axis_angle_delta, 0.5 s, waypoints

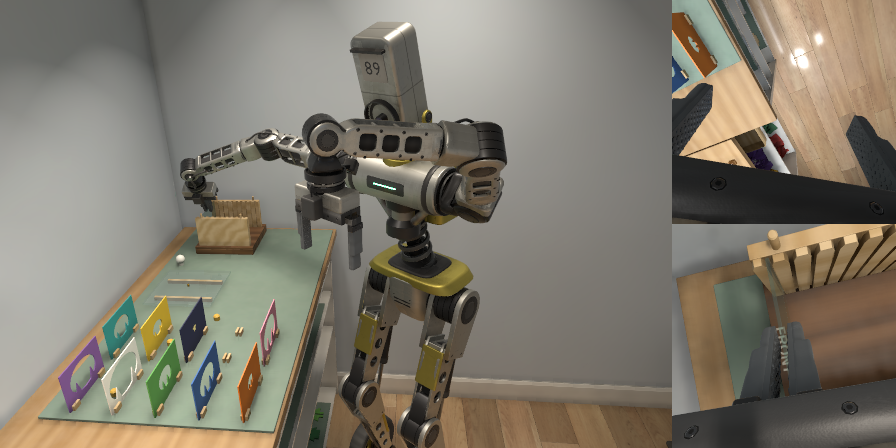R 149 -798 139, -40 -31 -86, -61 79 0, 8. L 499 196 431, 0 0 -100, 0 100 0, 110. Base. Camera 1074 802 860, -64 -65 -41, -70 71 -4

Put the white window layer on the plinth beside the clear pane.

right position: 1.1 3.3 5.1; rotation: 0.16 -0.35 -0.92 9.1; gripper: 2.6
left position: 0.0 0.0 0.0
base: 0.0 0.0 0.0
